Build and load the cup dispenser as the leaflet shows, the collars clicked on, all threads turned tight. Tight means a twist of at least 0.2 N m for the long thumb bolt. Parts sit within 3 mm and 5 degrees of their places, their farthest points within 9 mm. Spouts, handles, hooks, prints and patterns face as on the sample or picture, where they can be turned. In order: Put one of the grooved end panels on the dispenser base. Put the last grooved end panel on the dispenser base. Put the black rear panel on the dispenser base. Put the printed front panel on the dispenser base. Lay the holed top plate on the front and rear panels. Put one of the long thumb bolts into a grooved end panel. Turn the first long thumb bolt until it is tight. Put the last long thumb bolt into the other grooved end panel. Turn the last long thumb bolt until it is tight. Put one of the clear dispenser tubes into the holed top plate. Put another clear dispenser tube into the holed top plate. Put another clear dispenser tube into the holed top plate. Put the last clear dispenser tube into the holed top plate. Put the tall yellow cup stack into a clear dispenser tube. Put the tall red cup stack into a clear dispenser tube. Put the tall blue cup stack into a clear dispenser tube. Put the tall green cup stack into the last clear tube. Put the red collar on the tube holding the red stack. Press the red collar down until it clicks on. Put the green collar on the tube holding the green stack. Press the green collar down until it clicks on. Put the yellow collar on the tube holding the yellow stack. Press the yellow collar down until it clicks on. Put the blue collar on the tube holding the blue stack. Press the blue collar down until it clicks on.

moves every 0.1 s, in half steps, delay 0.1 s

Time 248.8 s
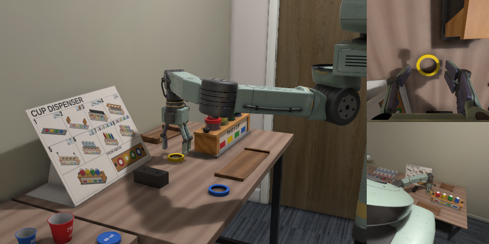C515 R491616585500600500587500450078e522552500

R500528500
R500518500500500500473
R500508500
hold
hold
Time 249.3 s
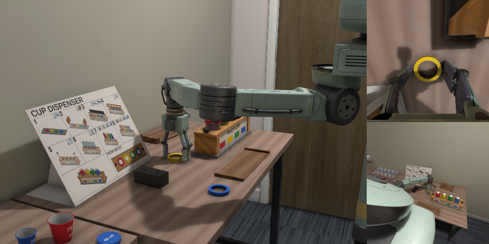C515 R491621585500600500587500450066e522554500

hold
hold
hold
hold
hold
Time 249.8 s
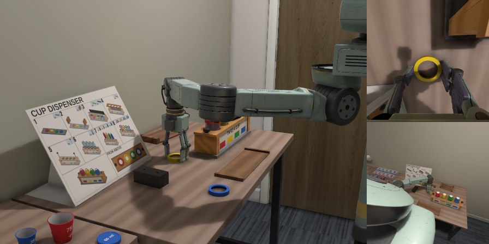C515 R491621585500600500587500450060e522554500

hold
R500486500
R500466500
R500432500
R500406500
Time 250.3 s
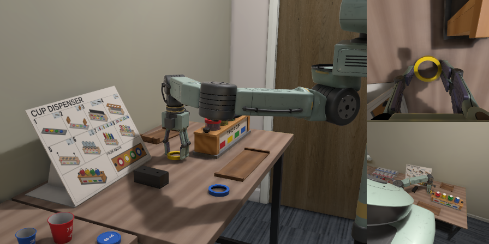C515 R491616585500600500587500450060e523551500

R500384500
R505378504
R521382519498500501500
R542398536497500502500
R565428559494500502500
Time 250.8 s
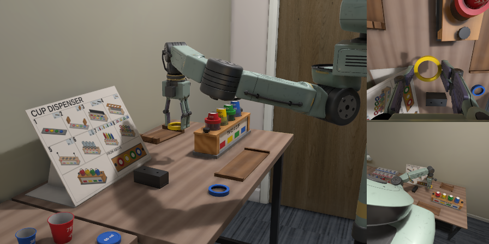C515 R494586587499600500587501450060e525535504

R583458573494500502500
R592480581492500503500
R593490583492500503500
R592494581494500502500
R590496578495500504500
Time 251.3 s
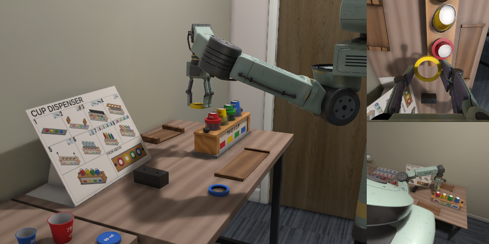C515 R517577607496600493587500450060e525526524

R582494571497500502500
R567498557497500502500
R542508536
R521518519
R508522507
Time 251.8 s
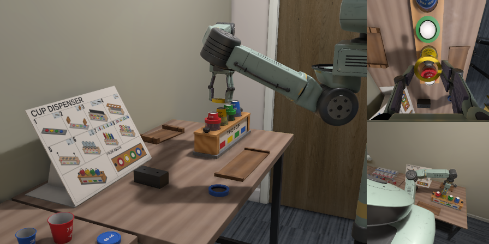C515 R534577622493599490587500450060e526524539

R501518502
hold
R500502500
R500500500
hold
R500504500
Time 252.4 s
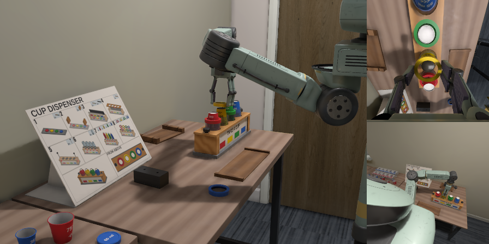C515 R534580623494599490587500450060e526525540

R500518500498500501500
R500532500496500501500
R501536502
R502532503
R501522502
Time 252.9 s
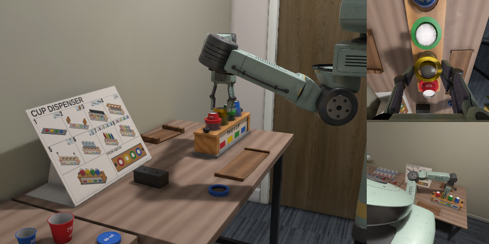C515 R535588623493599488587500450060e525528541

R500516500
R496508495
R494504492
R495502494
R500504497504500499500
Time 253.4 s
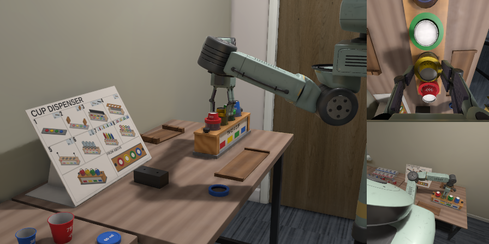C515 R534590622494599488587500450060e524529540

R500506500508500497500
R500508500511500495500
R500508500511500492500
R500508500511500492500
R500506500506500495500
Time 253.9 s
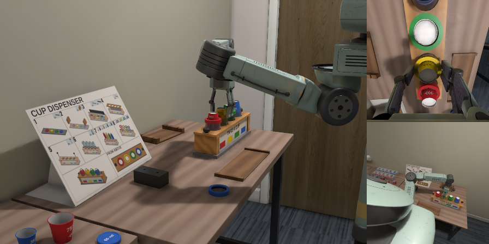C515 R534591622499600497587500450060e522532534

hold
R501504502500500500500
hold
R501504502500500500510
R500504500500500500506
hold
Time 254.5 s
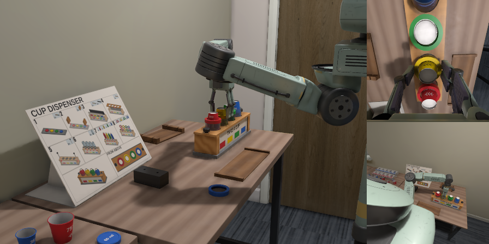C515 R534592622499600499587500450064e522533534

R500500500
R500498500
R500486500
R500474500
R501478502502500499500
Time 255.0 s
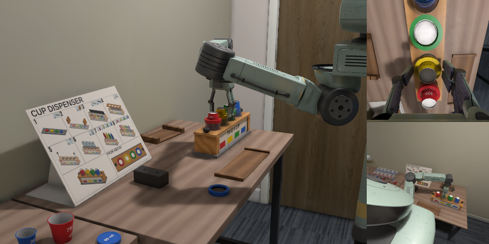C515 R534589622499600499587500450066e523531533

R500494503
R498502501502500499500
R500502500
hold
R500500500500500500480
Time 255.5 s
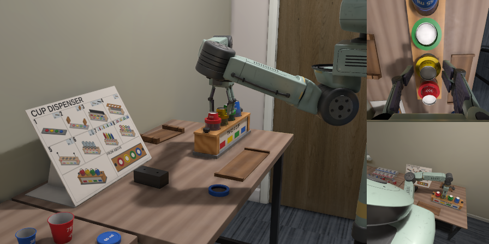C515 R534588622500600500587500450066e522531533

hold
hold
hold
hold
hold
